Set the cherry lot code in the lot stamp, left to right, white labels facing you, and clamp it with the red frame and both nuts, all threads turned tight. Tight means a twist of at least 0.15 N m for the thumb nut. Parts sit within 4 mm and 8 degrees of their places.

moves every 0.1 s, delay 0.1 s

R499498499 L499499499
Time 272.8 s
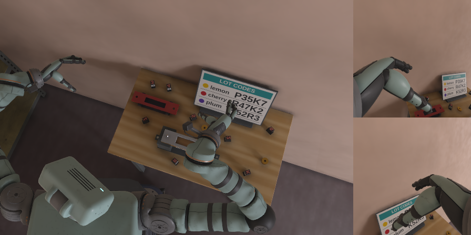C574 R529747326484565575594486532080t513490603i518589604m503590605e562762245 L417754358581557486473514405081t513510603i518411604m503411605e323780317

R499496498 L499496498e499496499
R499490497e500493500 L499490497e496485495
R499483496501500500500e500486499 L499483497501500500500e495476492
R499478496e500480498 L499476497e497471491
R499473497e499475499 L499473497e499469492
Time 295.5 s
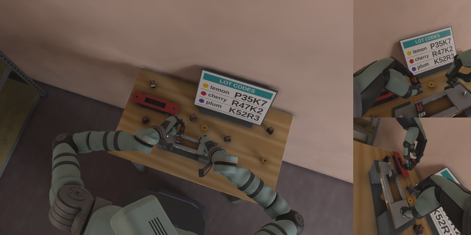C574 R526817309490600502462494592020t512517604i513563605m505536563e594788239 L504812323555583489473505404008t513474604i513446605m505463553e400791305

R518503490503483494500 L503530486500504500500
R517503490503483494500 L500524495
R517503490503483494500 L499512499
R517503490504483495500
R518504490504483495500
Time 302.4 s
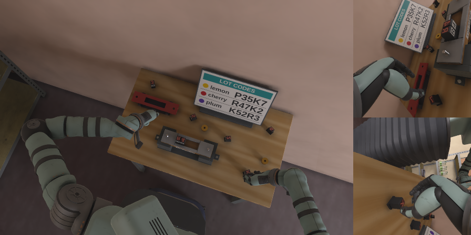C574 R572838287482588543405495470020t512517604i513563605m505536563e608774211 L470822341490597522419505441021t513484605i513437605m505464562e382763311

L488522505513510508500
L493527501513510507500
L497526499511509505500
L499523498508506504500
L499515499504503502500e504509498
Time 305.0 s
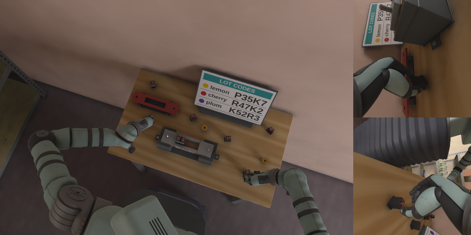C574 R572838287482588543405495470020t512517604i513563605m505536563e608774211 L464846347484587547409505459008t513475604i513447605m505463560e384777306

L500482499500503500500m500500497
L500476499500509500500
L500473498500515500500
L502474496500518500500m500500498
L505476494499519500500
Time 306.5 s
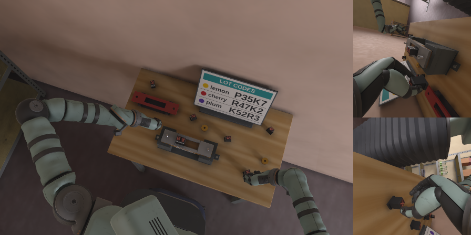C574 R572838287482589543405495470020t512517604i513563605m505536563e608774211 L478821338525587543410505543008t513475604i513447605m506463553e392736321

L512492491500519500500e534475509
L512492491500519501500e534479507
L512492491500519501500
L512491491499519500500
L512492490499519500500
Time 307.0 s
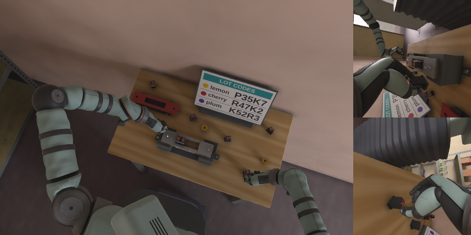C574 R572838288482588543405495470020t512517604i513563605m505536563e607774211 L486817334539587532431504572008t513475604i513447605m506463553e410722325

L513492491500519500500
L513491491500519500500
L513491491500518500500e522499501
L513491491500519500500e519502501
L513491491500519500500e518504501
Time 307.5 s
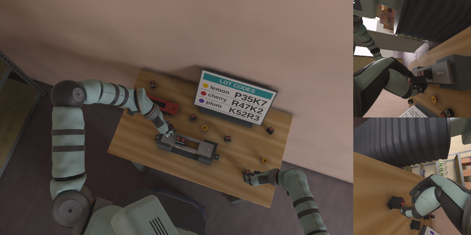C574 R573838287482588543405495470020t512517604i513563605m505536563e608774211 L494813328547587516461505592008t513475604i513447605m505463553e424718326

L514491491500518500500e520505501
L515493490500518500500e524502499
L516494489500519500500
L517497489500519500500
L517502489500519499500
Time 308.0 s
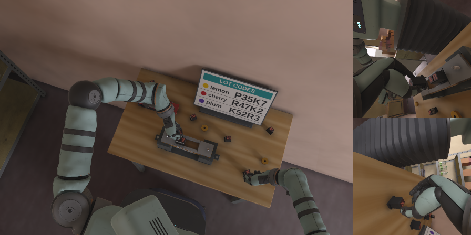C574 R572838287482588543405495470020t512517604i513563605m505536563e607774211 L502809323549587497496505600008t513475604i513447605m506463553e436719326

L516508489500518499500
L510517493500518500500
L504523497500516500500
L501525499500510500500
L499522499
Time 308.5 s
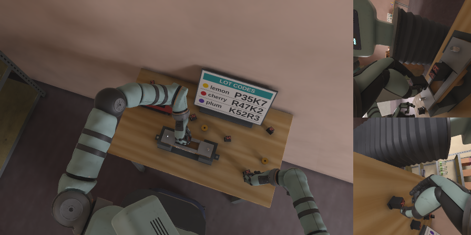C574 R573838287482588543405494470020t512517604i513563605m505536563e607774211 L510816319546587480530506595008t513475604i513447605m506463553e451730324

L498512499
hold
hold
hold
R497503502 L497500499502500499500
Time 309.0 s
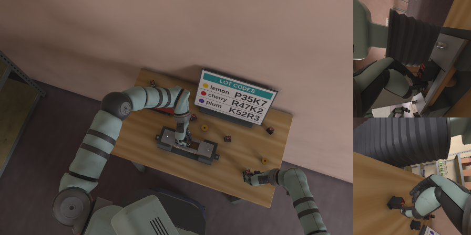C574 R572838287482588543405495470020t512517604i513563605m505536563e607774211 L510823318545587479533506594008t513475604i513447605m506463553e453735324

R496508504 L495502499
R496510504 L495503500501501499500e495505502
R496511503t500502500i500498500 L497504500e497510502
R497511503t500503500i500497500m500500499 L499504499
R498509502t501508499i501493499m500500498 L499503499t500489497i502511497
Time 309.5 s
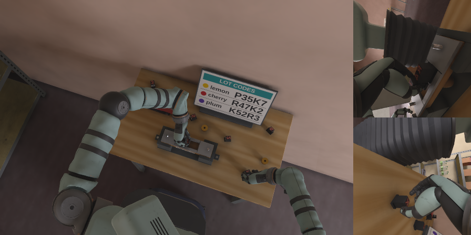C574 R571843289481588543405494470020t512517604i513562605m505536563e606778213 L509825319546587480534503594008t513475604i513447605m505463553e452737325

R498506500t500504500i500496500m500501500 L499503499t500496499i501504499
R499502499t500503500i500496500m500500501 L498502499t500501500i500499500
Rt500502501i500497501 Lt500501500i500499500
R499499500i500496500 Lt501502500i500498500
Rt500503500i500496500 L499499499t500502500i500498500
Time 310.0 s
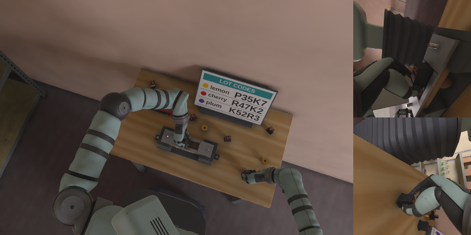C574 R571846290482588543405494470011t513522604i513557605m505536562e605780214 L509827318546587480534503594010t513477604i513445605m505463553e452739325

Rt500505500 Lt500503500i500497500
Rt500505499i500495499m500500499 Lt500503500m500500501
Rt501511497i502489497m500500497 Lt500503500i500498500m500501505
Rt502515495i503483494 Lm500501506
Rm500500497 Li500499500m500501506
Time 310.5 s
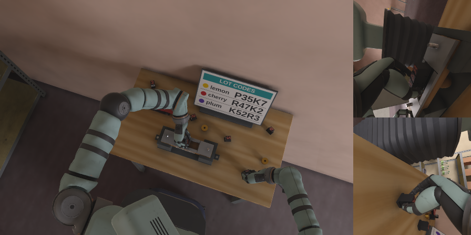C574 R571846290482588543405494470008t513525605i513554606m505536562e604780214 L509827318546587480534503594015t513480604i513441605m505463554e452739325

R498496499t501516495i502483494m500500497 Li500499500m500500505
R497489500500499500500 L498495499m500500502
R494481502500498500500m500500497 L498491499t500502500i500498500m500500502
R482473508500493500500 L499486500500498500500m500499501
R470468514500488500500 L499481499500496500500
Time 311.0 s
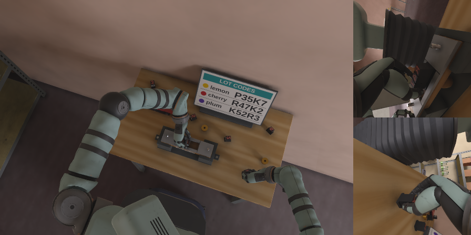C574 R569841291480588542405494468007t513525604i513553605m506536557e606777216 L509824318546587481534503594017t513481604i513439605m505464561e451736325

R463469518500484500500t502517495m500500497 L497480501501491501500
R460472520500482500500 L496481502501486502500
R461474519500481500500 L493485506500483503500
R463474518500481500500 L491489509500482503500
R464475517500481500500m500501499 L490493511500482503500
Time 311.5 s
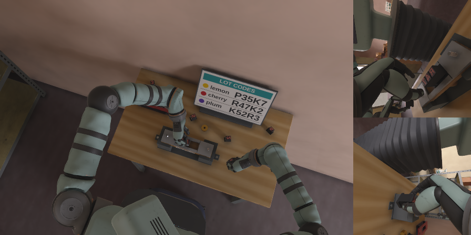C574 R551827300470589535419495442007t513525605i513553605m506537554e604776233 L507816320546588491514503599019t513482604i513438605m505463562e444728326

R464476516500481500500 L490497511500482503500
R464476517500481501500 L490499511500482503500
R463476518500481501500 L491500510500482503500
R460477519501482500500 L491501510500482503500
R458482519501482500500 L492501509500482502500e490496500
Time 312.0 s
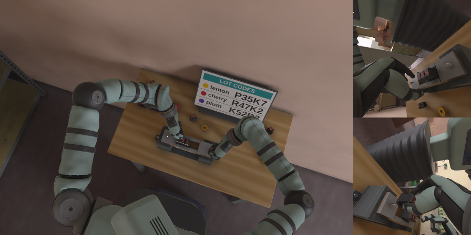C574 R531814309458588521445494417008t513525605i513553605m506537553e593772258 L502815327541591506479503598019t513483604i513438605m505463562e435723327

R466503516500484500500 L492501509499482502500
R476524511500487500500 L492501509499482503500
R488528505501493500500 L493501508499482503500
R497523500501498500500 L494502508499482503500
R501513497 L495502507499482503500
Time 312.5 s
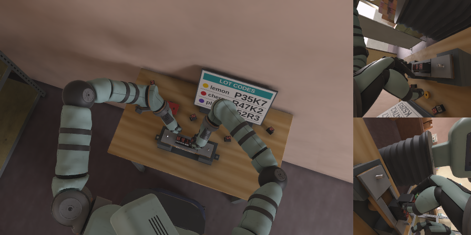C574 R515819317454588510469494405008t513525605i513553605m506537553e576773274 L498817333532593517447502585019t513483604i513438605m505463562e429721327

R501504498 L495501508499482502500
L494501508498482502500
L493502508498482502500
L493502509498482502500
L494502509498482502500
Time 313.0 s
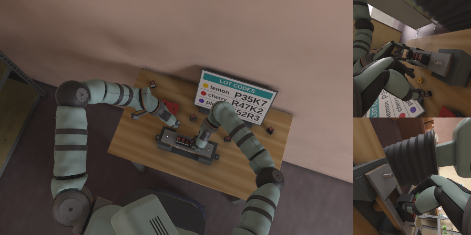C574 R515823317454588510469495405008t513525605i513553605m506537553e574775273 L494819339520595523421502561019t513483604i513438605m505463562e425721327

L494501508498482501500
L494501508498482501500
R500498498 L494501508498482501500
L495501508497482501500
L494502509497482501500
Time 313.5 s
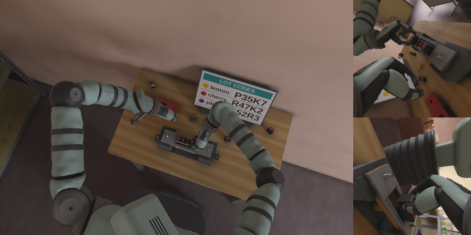C574 R515823317454588510469495405008t513525605i513553605m506537553e575775273 L490820344509597524405501530019t513483604i513438605m506463562e420722327

L494502509498482501500
L494501509498482500500
L494501509497482500500
L493502509497482500500
L494502509497482500500
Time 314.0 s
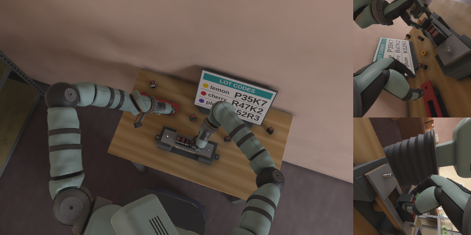C574 R515823317454588510469495405008t513525605i513553605m506537553e575775273 L486822350500598519400501492019t513483604i513438605m506463562e416725327

L493502509498482500500
L494501509498482499500
L493502509497482499500
L493502509497482499500
L493502510498482499500
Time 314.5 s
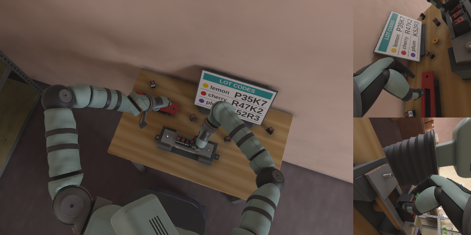C574 R515823317454588510469495405008t513525605i513553605m506537553e575775273 L483824355495599513408501461019t513483604i513438605m505463562e412729327

L493503510498482499500
L492503510498482499500
L492504510498482498500
L493504510498482498500
L492505510499482498500
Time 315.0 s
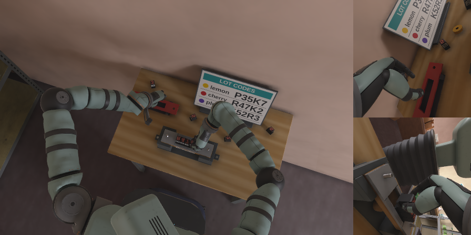C574 R515823317454588510469495405008t513525605i513553605m506537553e575775273 L478827361495600505429500429019t513483604i513438605m505463562e409736327

L492507510499482498500
L493509510498482498500e505511501
L494512508499483498500e506513501
L496514505500483497500
L498514501500487498500
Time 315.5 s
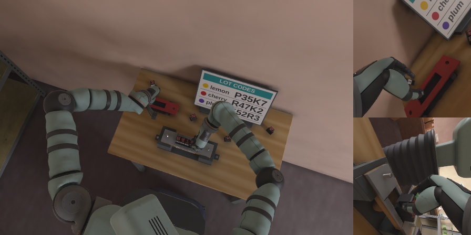C574 R515822317454588510469495405008t513525605i513553605m506537553e574774273 L474832367497600501454500411019t513483604i513438605m505463562e409741327

L499511500500491499500
L500506499500495499500
hold
hold
hold
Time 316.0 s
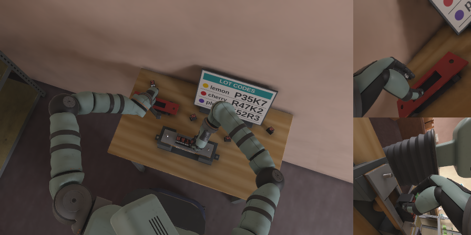C574 R515823317454588510469495405008t513525605i513553605m506537553e575775273 L474837367500600500468500405019t513483604i513438605m505463562e411747327

hold
hold
R501499498 L501498498
hold
L501498499
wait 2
Rt501517494
Lt500503501i500496501m500500504
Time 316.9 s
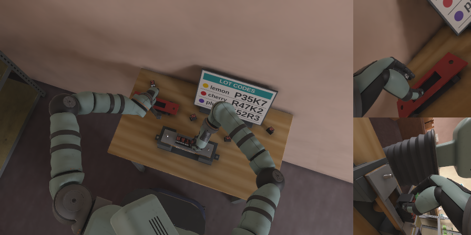C574 R515823316454588510469495405008t513525605i513553605m506537553e575775273 L474837367500600500468500405019t513483604i513438605m505463562e411747327

Lt500512502i502487502m499497519
Lt500521501i504481501m498479536
Lt500524498i505478498m499459537
Li505484497m500451525
Li504491498m502467509
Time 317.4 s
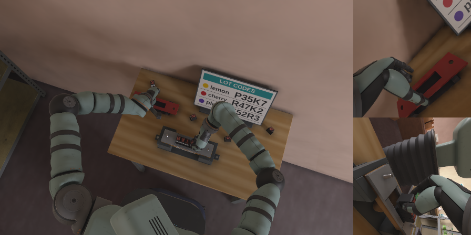C574 R515823316454588510469495405007t512525604i513553605m506537553e575775273 L474837367500600500468500405064t512504605i517417606m503438601e411747327

Lm502481501
Li501499500
hold
hold
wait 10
R499500500501501499500
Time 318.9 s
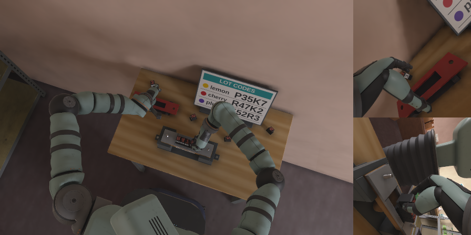C574 R515823316454588510469495405007t512525604i513553605m506537553e575775273 L474837367500600500468500405081t512510603i520411604m506411605e411747327

R497501500
R498503500500501499500
R499505499
R500505499
R500504499t501513496i502488496
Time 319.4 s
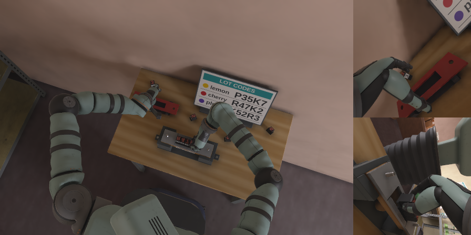C574 R514825317456589511467495406007t512525604i513553605m506537553e574776273 L474837367500600500468500405081t512510603i520411604m506411605e411747327

R500503499t500504499i501496499
R500502498t500499500i500501500
Rt500499500i500501500
Rt500498500i500502500
Rt500498500i500502500
Rt500494500i500505500m500500501
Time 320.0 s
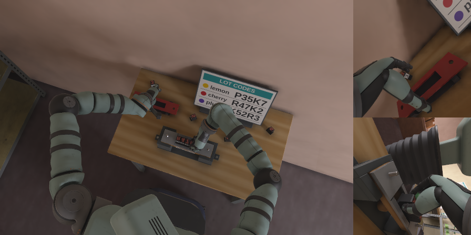C574 R514827317456589511467496406011t512523605i513556605m506537553e573777273 L474837367500600500468500405081t512510603i520411604m506411605e411747327

R500499499t501495500i500504500m500499505
Rt501497500m500500505
Rm500500505
Rm500500505
hold
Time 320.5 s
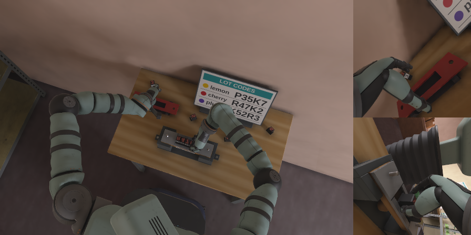C574 R514827317456589511467496406017t513519605i513560605m506537558e573777273 L474837367500600500468500405081t512510603i520411604m506411605e411747327

Rm500500503
hold
hold
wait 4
R500495499 Lt500490501i500505501m500506500
R501491499t500497500i500502500 Li500511501m500511500
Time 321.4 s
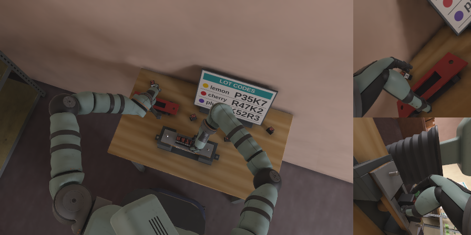C574 R514826317456589511467496406017t513519604i513560605m506537562e573776273 L474837367500600500468500405081t512508603i520412605m506412605e411747327

R504486499501501500500 Li500511501m500512500
R508482500501504500500 Lt500495500i500504500m500505500
R517485501500509501500t500499500e518491493 Li500499500
R526490501500515501500 Lt500493501i500501500m500502500
R529494501500518501500 Lt500499500m500502500
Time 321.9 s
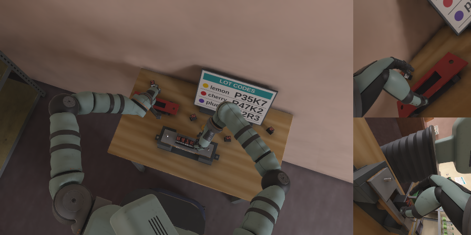C574 R520820318457589516458496409021t513516604i513562605m506537562e579773271 L474837367500600500468500405065t512499604i520421606m506421605e411747327

R528497502500518501500 Li500503500
R526499502501518501500
R524499501501519501500
R522499501500519501500
R522500502501518501500
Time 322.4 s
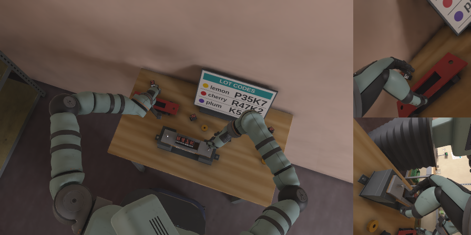C574 R535819320464588531429496430021t513516604i513562605m506537562e591774259 L474837367500600500468500405062t512498604i520423606m506423605e411747327

R522501502501518501500
R522502501501518501500
R521504501501518501500
R520507502501519501500
R518512501501519501500
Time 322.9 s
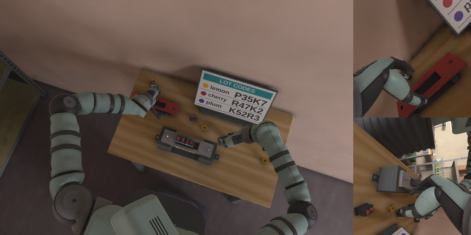C574 R547821322475587543409495459021t513516604i513562605m506537562e598776247 L474837367500600500468500405062t512498604i520423606m506423605e411747327

R515517501501518500500
R509522500501518500500
R503526499502518500500
R500524499502514500500
R499520499501509500500e496509495
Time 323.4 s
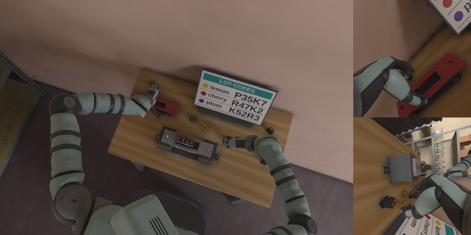C574 R553835323492585551400494493021t513516604i513562605m506537562e598784235 L474837367500600500468500405062t512498604i520423606m506423605e411747327

R499511499500505500500
hold
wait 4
L499499499
hold
hold
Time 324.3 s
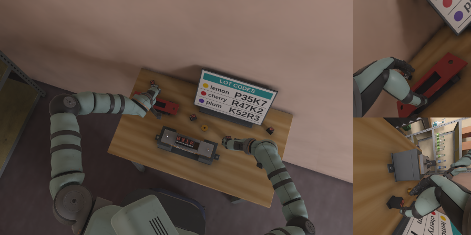C574 R553838323494586551400494498021t513516604i513562605m506537562e598785235 L474837367500600500468500405062t512498604i520423606m506423605e411747327

R498499499
hold
R499499500
R499502502
R497507504
R497510505
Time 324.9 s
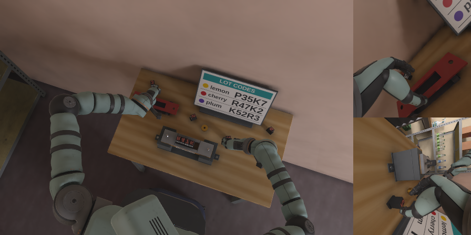C574 R553839324494585552400494498021t513516604i513562605m506537562e597786236 L474837367500600500468500405062t512498604i520423606m506423605e411747327

R499511505t500503500i500498500
R499511503t500505499i500495499
R499510502t500502500i500498500 L499498498
R499506500t500504500i500495500
R500502499
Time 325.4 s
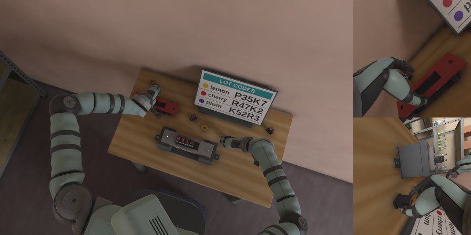C574 R552846326494586551400494498016t513519604i513559605m506537562e593789238 L474837367500600500468500405062t512498604i520423606m506423605e411747327

Rt500504500i500495500
Rt500504500i500495500
Rt500504500i500495500
Rt500504500i500497500
Rt500504499i501495498
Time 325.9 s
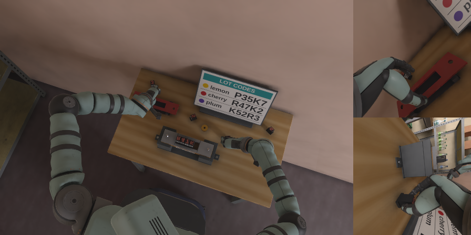C574 R552846326494586551400494498010t513523605i513554606m506537562e593789238 L474837367500600500468500405062t512498604i520423606m506423605e411747327

Rt501510497i502489496m500500498
Rt502515495i503484494m500500497
hold
R499497499t501516495m500500497
R499490499500499500500i502485495m500500497
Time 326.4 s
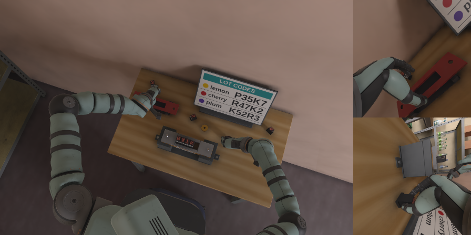C574 R552846326494586551400494498008t513524604i514553605m506537559e593789238 L474837367500600500468500405062t512498604i520423606m506423605e411747327

R500482499500497500500
R500476499500492499500
R499473499500487500500m500500498
R495473498500483500500
R491475497501482500500
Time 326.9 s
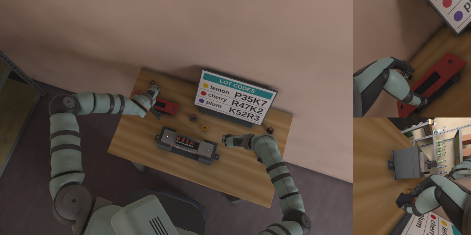C574 R552835326487586550402495483008t513524604i513553605m506537556e596783242 L474837367500600500468500405062t512498604i520423606m506423605e411747327

R488478496500482500500t502515495m500500498
R487482495500482500500
R485485495500482500500
R484487494500482500500
R484487494500482500500
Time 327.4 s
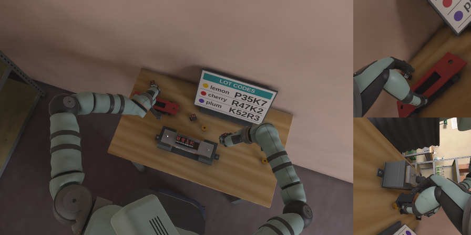C574 R545826324472585544412495454008t513524604i513553605m506537554e595779248 L474837367500600500468500405062t512498604i520423606m506423605e411747327

R483488494500482500500
R482490494499482500500
R482491494499482500500
R481491494500482500500
R480490494500482500500
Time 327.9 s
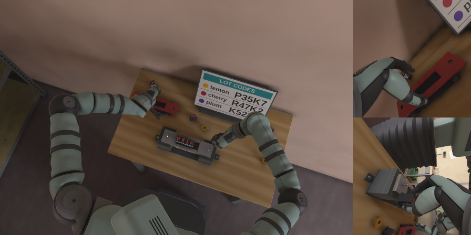C574 R535820320458585530435495424008t513525604i513553605m506537554e590776260 L474837367500600500468500405062t512498604i520423606m506423605e411747327

R479491493500482500500
R478492492500483500500
R476496492500483500500
R475501492500484500500
R484509494500491500500
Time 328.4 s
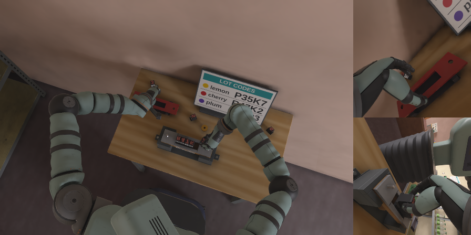C574 R524818316451585516461495408008t513525604i513553605m506537554e583774267 L474837367500600500468500405062t512498604i520423606m506423605e410747327

R494515497
R499510498
hold
R501499499
hold
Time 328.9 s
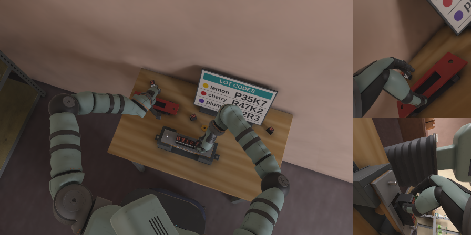C574 R519823315449585512469495405008t513525604i513553605m506537554e579776269 L474837367500600500468500405062t512498604i520423606m506423605e410747327

L500500499
R498500499 L500504499
R497502500 L500508499
R498503500 L500510499
R500504499 L499511499t500498500i500501500m500503500
